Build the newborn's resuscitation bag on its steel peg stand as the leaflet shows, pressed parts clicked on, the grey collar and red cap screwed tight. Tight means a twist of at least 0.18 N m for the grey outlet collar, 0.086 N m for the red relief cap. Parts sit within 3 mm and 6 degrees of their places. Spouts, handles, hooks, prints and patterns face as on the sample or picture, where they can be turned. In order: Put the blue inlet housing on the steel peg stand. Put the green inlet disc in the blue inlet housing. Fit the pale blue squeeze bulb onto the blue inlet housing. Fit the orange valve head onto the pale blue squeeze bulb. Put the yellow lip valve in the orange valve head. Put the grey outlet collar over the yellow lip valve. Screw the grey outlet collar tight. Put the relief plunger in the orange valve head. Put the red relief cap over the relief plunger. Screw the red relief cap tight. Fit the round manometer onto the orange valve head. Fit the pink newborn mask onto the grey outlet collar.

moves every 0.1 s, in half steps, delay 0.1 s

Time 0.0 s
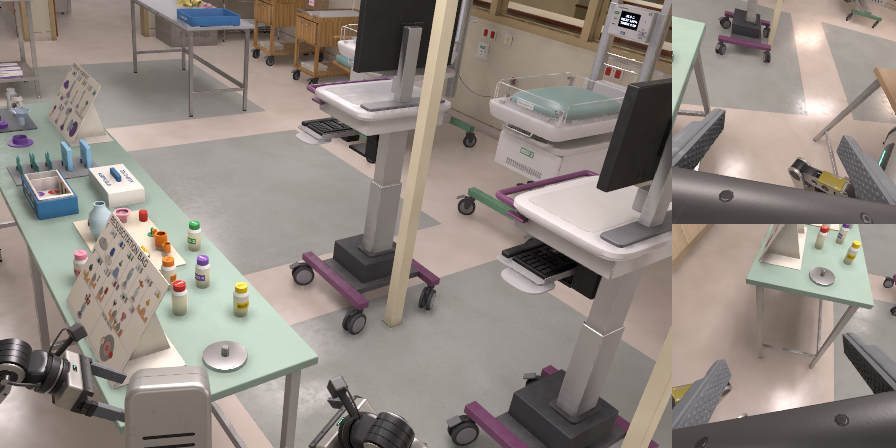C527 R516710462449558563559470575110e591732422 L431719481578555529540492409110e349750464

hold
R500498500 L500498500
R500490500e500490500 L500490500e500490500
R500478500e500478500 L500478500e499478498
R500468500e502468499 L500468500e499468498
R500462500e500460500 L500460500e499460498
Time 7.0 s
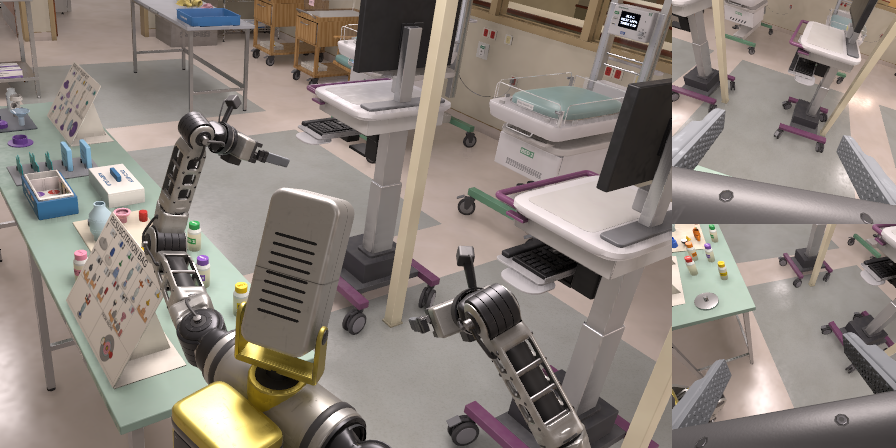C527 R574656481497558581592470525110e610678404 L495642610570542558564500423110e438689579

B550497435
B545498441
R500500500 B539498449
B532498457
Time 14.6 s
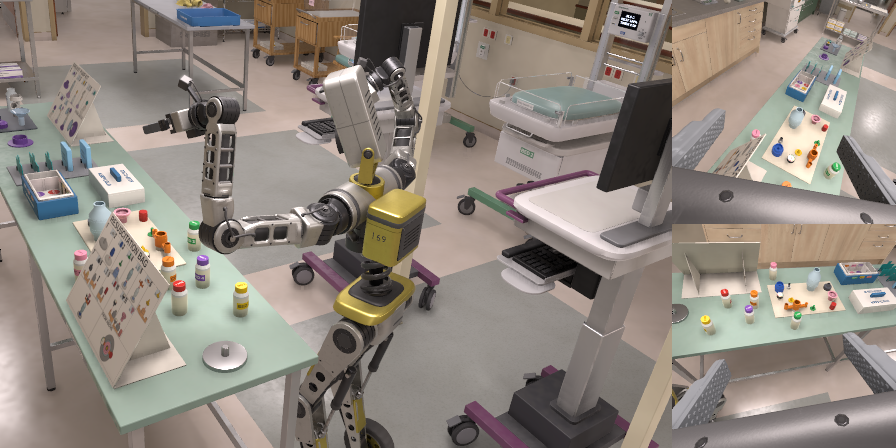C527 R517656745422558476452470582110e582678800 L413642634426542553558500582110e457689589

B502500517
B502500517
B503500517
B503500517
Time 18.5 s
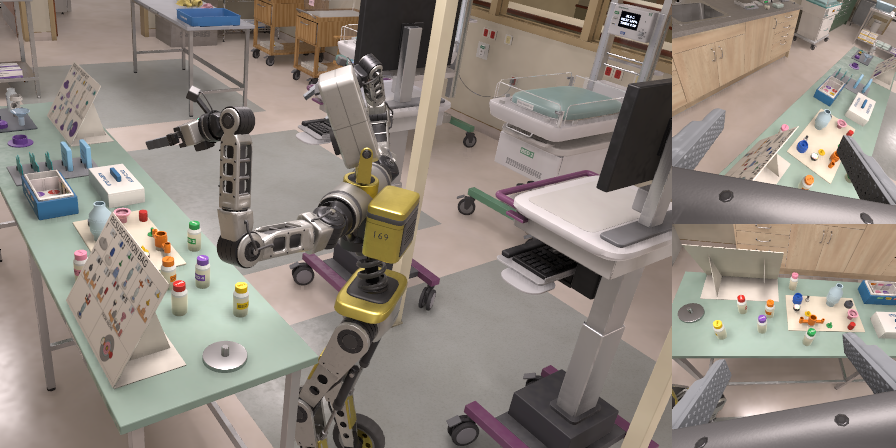C527 R502656739428558462438470572110e553678805 L420642611417542538542500591110e473689572

R499500498 B500500558
R499500498 B500500558
L502500499 B500500550
L501500502 B500500535
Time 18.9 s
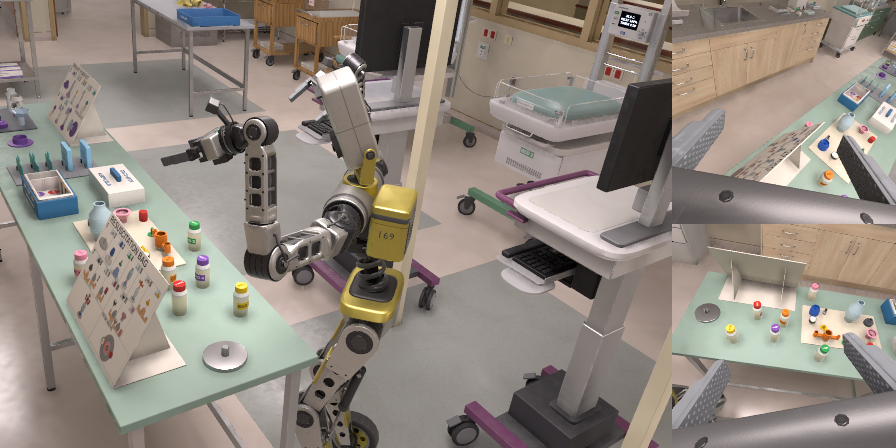C527 R492656729436558450426470560110e532678803 L433642589412542523526500597110e493689560

B500500516
L497500503 B501500505
R502500504 L497500503 B501500504
B501500505
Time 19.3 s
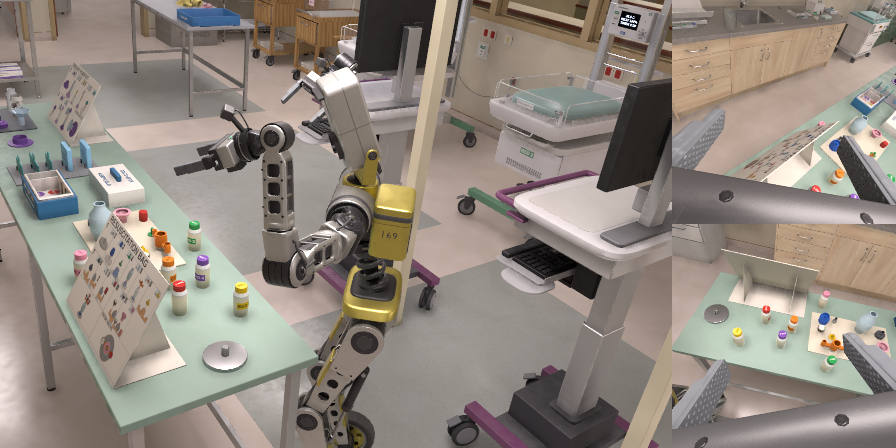C527 R489656726438558447423470557110e527678802 L438642583411542519521500598110e496689559

hold
hold
hold
hold
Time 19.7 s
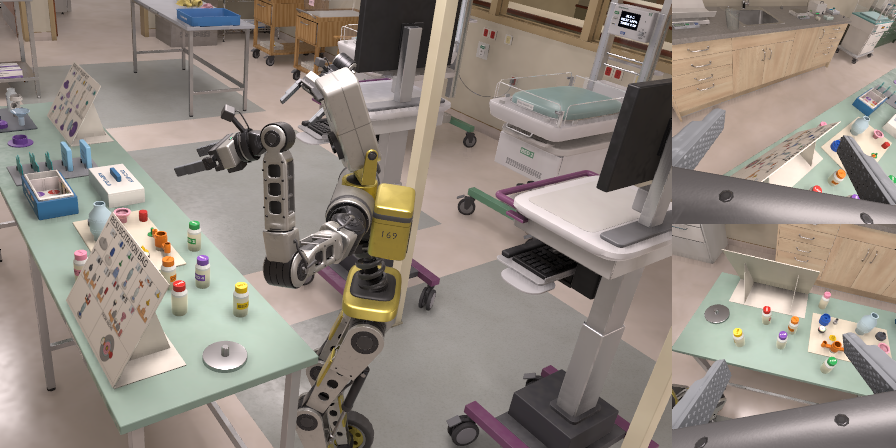C527 R489656726439558447423470556110e526678802 L438642582411542518520500598110e497689558

hold
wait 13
B500500498
B500500491
B500500480
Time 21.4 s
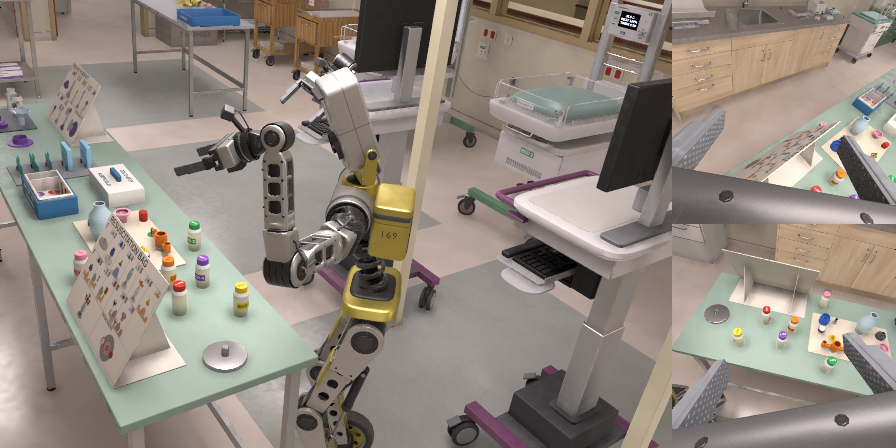C527 R490656727438558447423470557110e528678803 L437642584411542519521500598110e495689559

L499500503 B500500469
R501500502 B500500459
B500500450
B500500441
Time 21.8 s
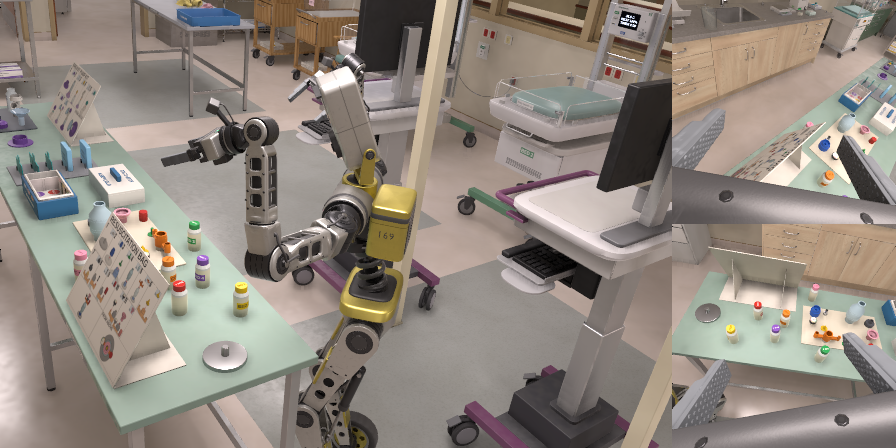C527 R496656734432558455431470566110e543678804 L426642598414542530533500594110e482689566

L499500503 B500500435
R501500502 B500500430
B500500426
B500500423
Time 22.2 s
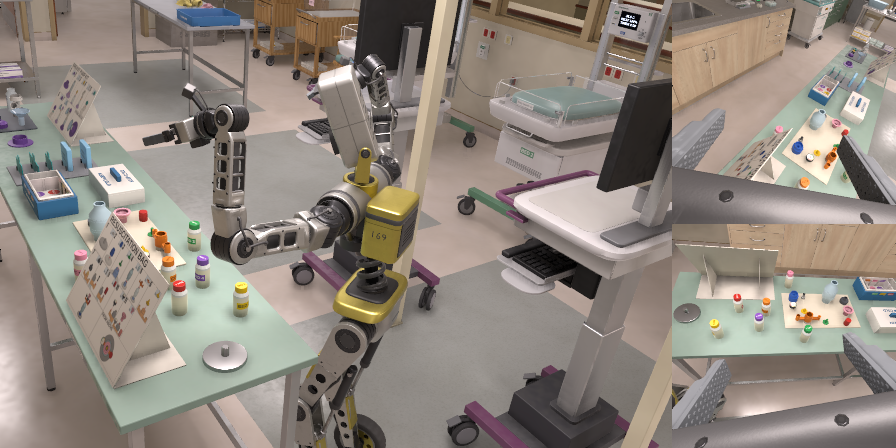C527 R509656744424558471446470579110e570678803 L412642627423542547552500585110e459689584

B500500423
B500500424
B500500427
B500500431
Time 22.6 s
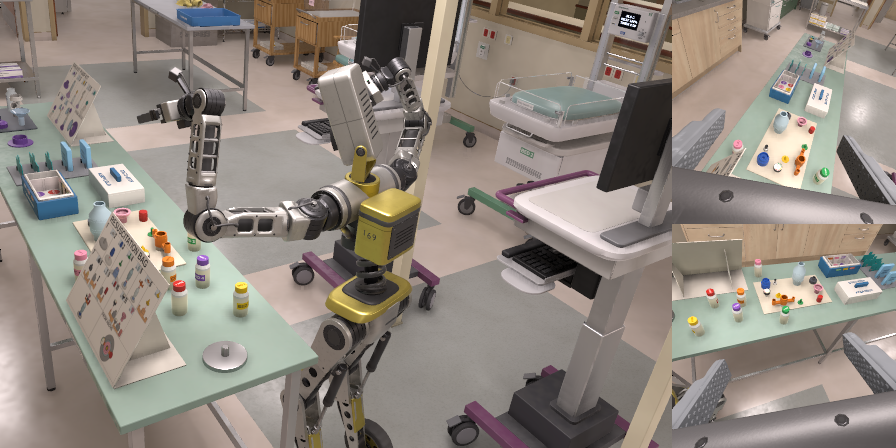C527 R526656752419558489466470589110e599678795 L404642661436542564571500571110e440689608

B500500437
B500500444
B500500452
L499500498 B500500461
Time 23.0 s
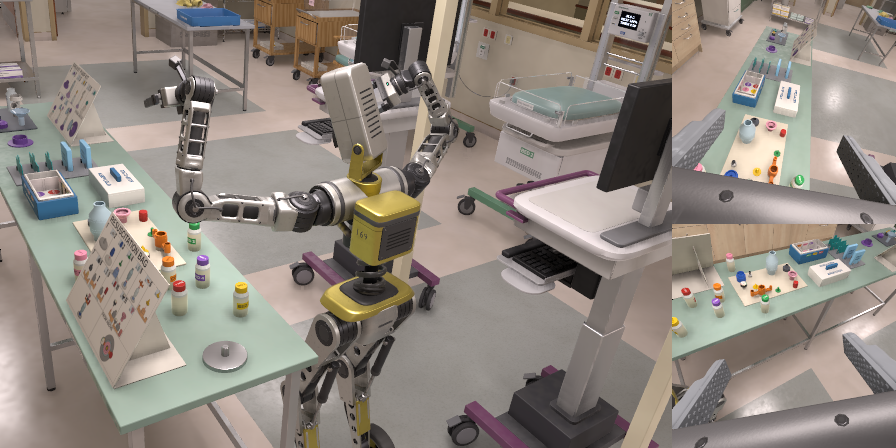C527 R540656755419558504483470594110e619678784 L404642687448542575582500557110e429689628

B500500472
R497500499 L498500496 B500500483
L500500496 B501500493
B510500499
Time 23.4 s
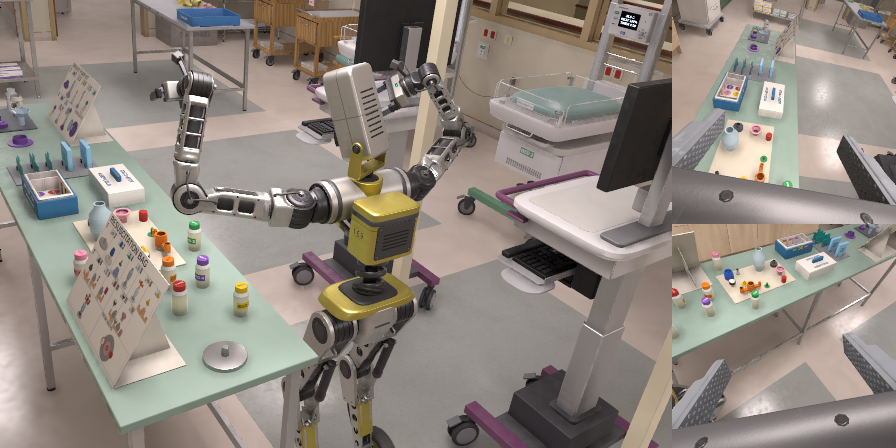C527 R544656755419558509489470595110e626678780 L404642695453542578585500552110e427689636

B524500501
B537500500
B540500499
B533500500
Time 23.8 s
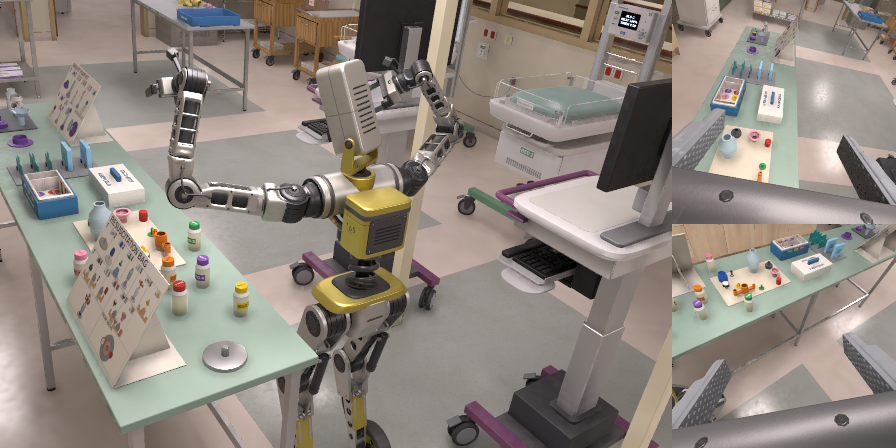C527 R536656767419558509488470595110e618678791 L396642707453542577585500552110e419689647

B517500500
B504500502
B498500508
L501498497 B498500515
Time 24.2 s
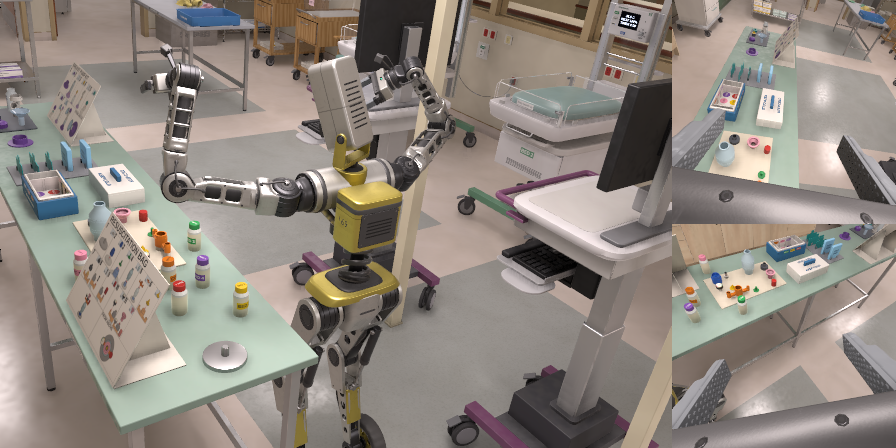C527 R533656770419558508487470595110e614678796 L394642708452542577585500553110e417689649

B499500522
L497500499 B500500530
B500500537
R499500498 B500500543
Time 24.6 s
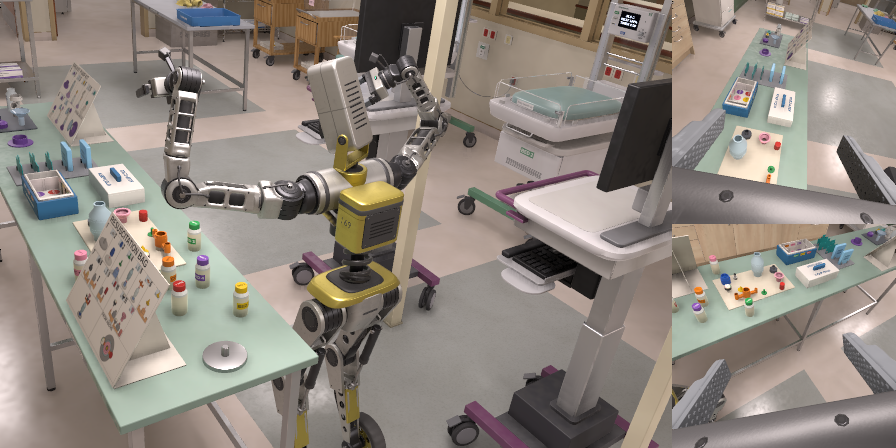C527 R526656769419558501479470593110e605678802 L393642695445542572580500560110e421689638

B501500548
B501500554
R498500501 L500502500 B500500560
B500500565
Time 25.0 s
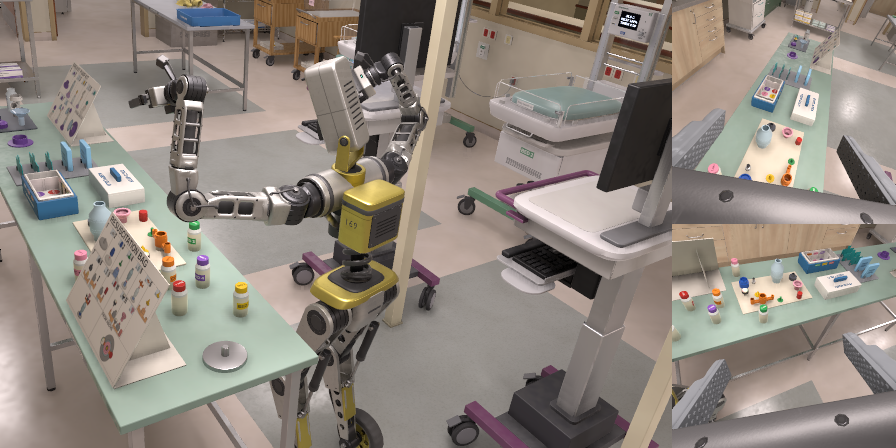C527 R513656766420558487464470588110e585678811 L394642671434542562569500573110e432689619

B500500569
L500500500 B500500572
B500500575
B500500578
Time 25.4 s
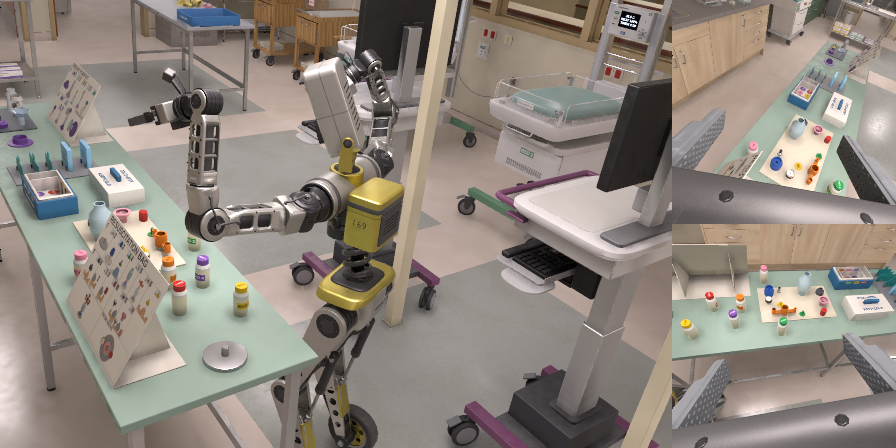C527 R498656758425558470445470578110e558678818 L403642639422542546551500586110e451689597

B500500580
B500500581
B500500582
B500500582
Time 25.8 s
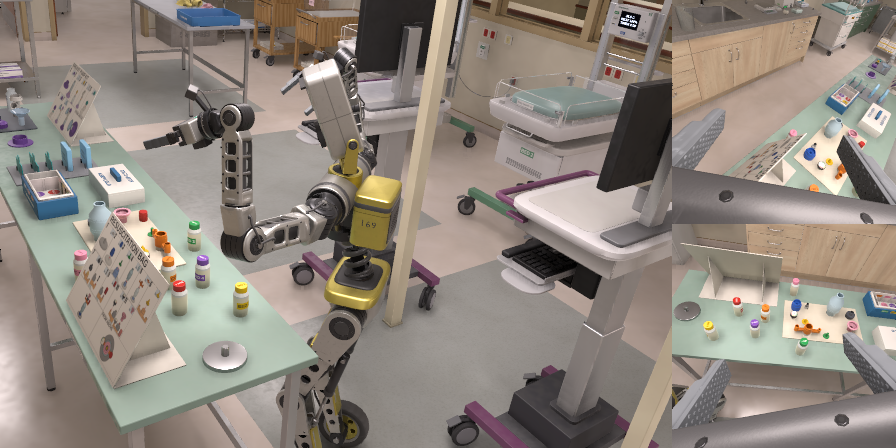C527 R481656744436558450426470560110e526678819 L423642603412542523525500597110e477689578

B500500582
B500500581
B500500578
B500500576
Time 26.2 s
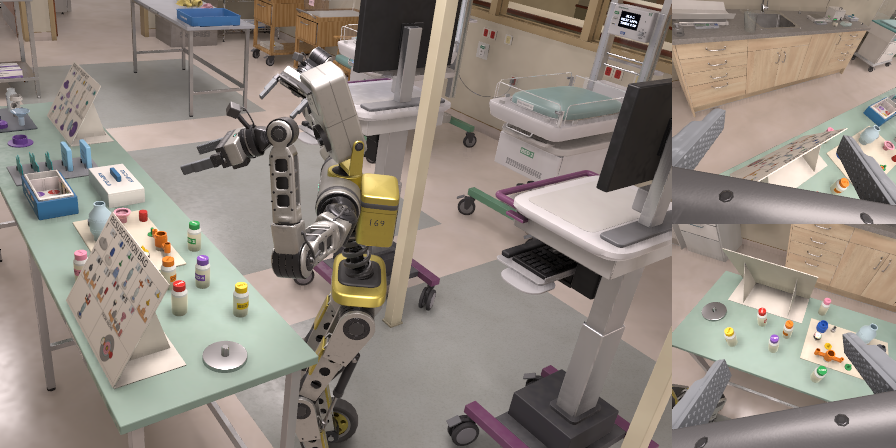C527 R471656730449558437414470542110e495678811 L446642579409542503503500600110e508689566

B500500573
B500500569
B500500565
B500500560
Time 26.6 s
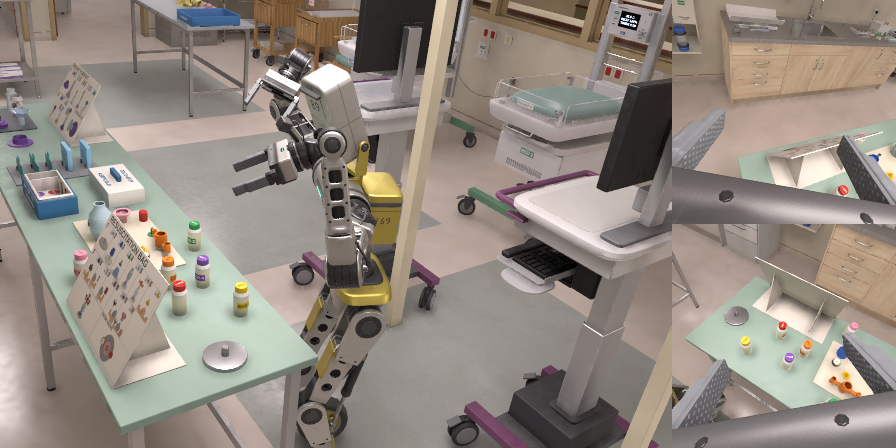C527 R465656714463558427407470523110e470678799 L472642562411542483482500598110e536689562

B500500555
B500500549
B500500543
L498500501 B500500537
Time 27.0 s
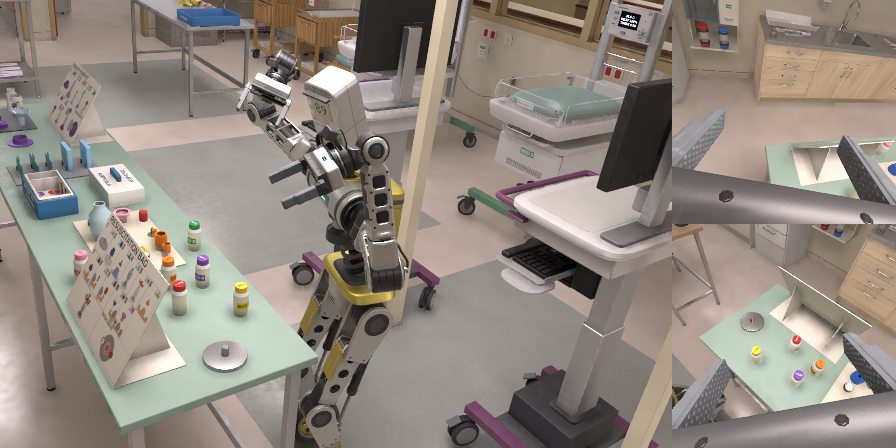C527 R462656701476558422405470507110e455678787 L495642552415542468465500594110e556689563

B500500531
B500500524
R501500502 L498500501 B500500516
B500500509
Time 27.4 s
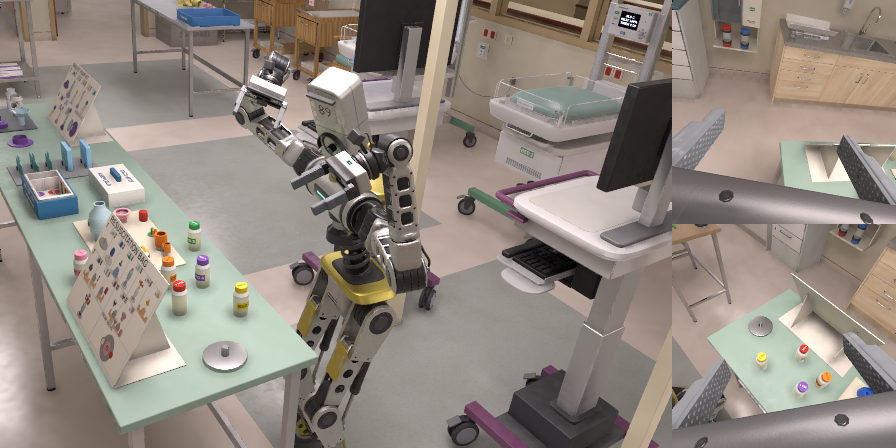C527 R462656696481558421405470501110e448678780 L504642550417542463459500591110e566689564

L498500501
hold
hold
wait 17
B500500507
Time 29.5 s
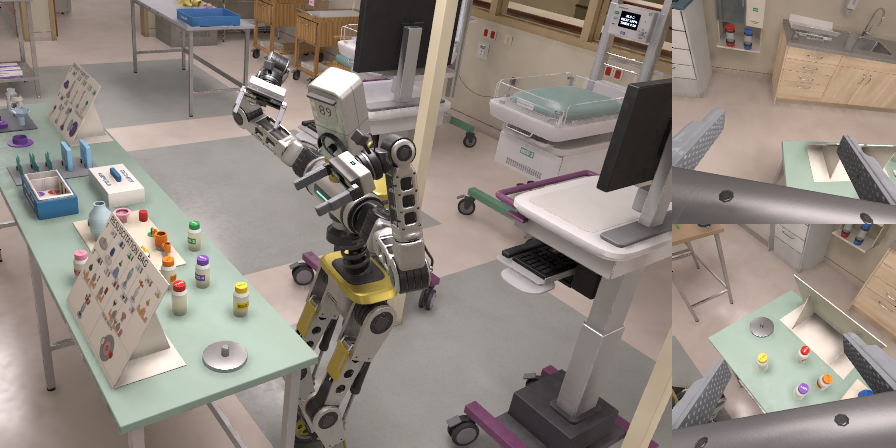C527 R462656696481558421405470500110e447678779 L504642550417542463459500591110e566689564

B500500521
L502500499 B500500537
R501500497 L504500498 B500500550
B500500560
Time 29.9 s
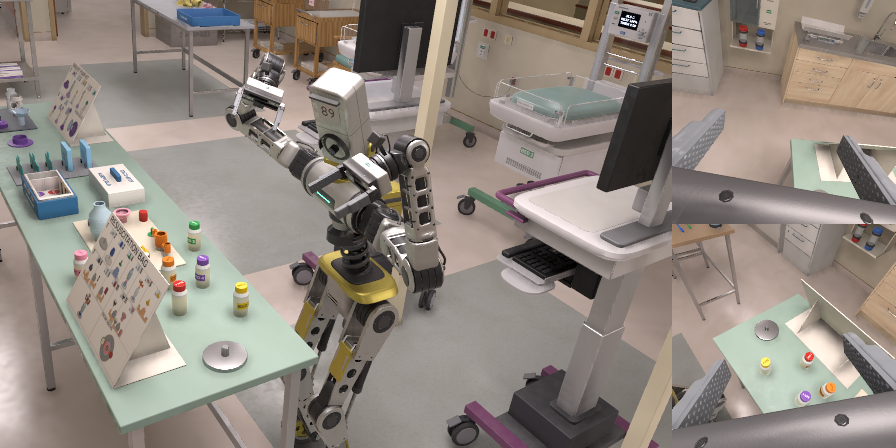C527 R462656686492558419405470488110e439678769 L523642546423542452448500585110e579689568

L502500499 B500500566
B500500566
B500500562
B500500553
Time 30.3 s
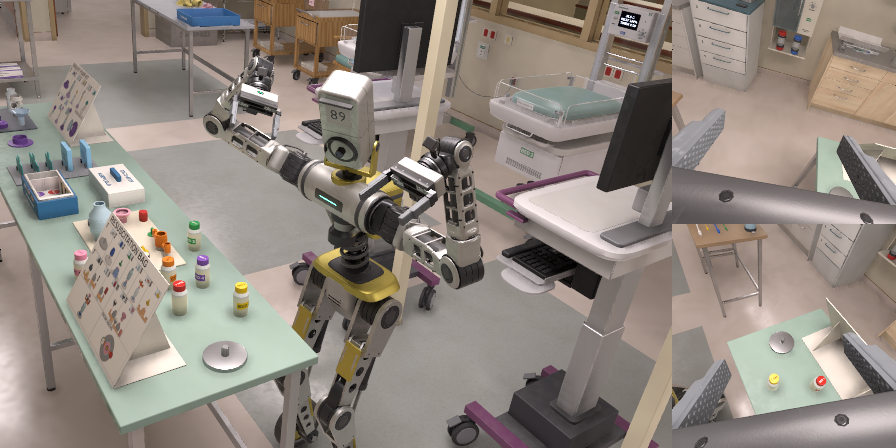C527 R465656670508558419410470470110e425678748 L552642546433542438432500573110e603689578

B500500541
L498500501 B500500525
B500500510
R499500503 L496500500
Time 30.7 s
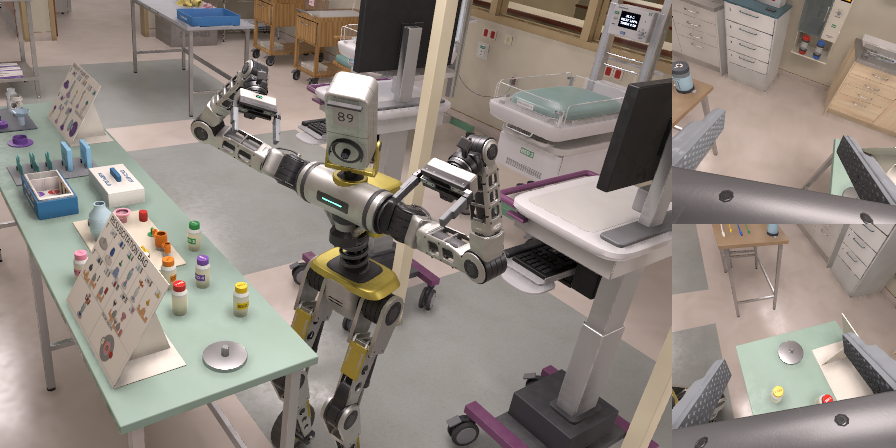C527 R466656665513558420412470464110e421678737 L562642547438542434427500569110e613689584

hold
hold
hold
R500502500 L500502500
R500512500e500512500 L500512500e500512500
